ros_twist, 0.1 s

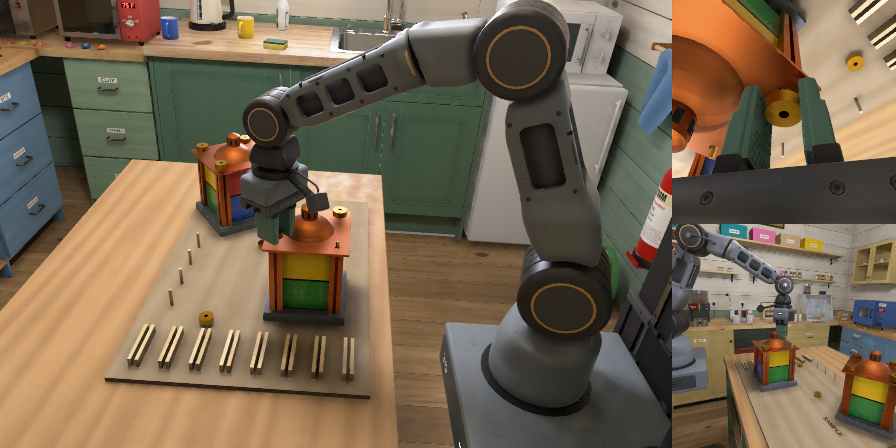R 465 -142 185, 0 0 -100, 58 82 0, 23. Base. Camera 363 598 649, 1 -86 -52, -100 -4 5

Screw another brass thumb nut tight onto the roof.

twist: {linear: {x: -0.002, y: 0.001, z: -0.012}, angular: {x: 0.00, y: 0.00, z: 0.00}}
gripper: {position: 0.000}
cmd_vel: {linear: {x: 0.000, y: 0.000}, angular: {z: 0.00}}
